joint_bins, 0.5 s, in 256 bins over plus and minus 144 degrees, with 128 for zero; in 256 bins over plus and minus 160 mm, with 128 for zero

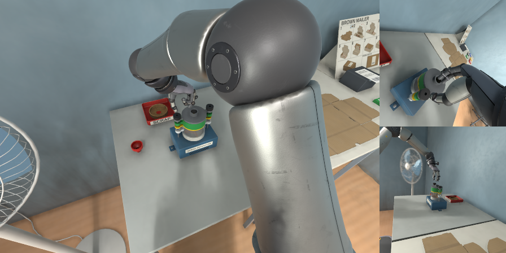R joints 149 -2 12 90 -46 -68 112, 529 -172 205, 0 0 -100, 19 -98 0, 34, tips 12 16 104, 20 63 105, 5 62 105, -8 34 55. Torso joints 629. Base. Head -22 48. Camera 124 -31 581, 62 -26 -74, -38 -92 0

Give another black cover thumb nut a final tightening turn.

136 150 126 140 109 151 91 108 128 128 128 128 128 128 128 128 128 128 128 128 128 128 128 128 128 128
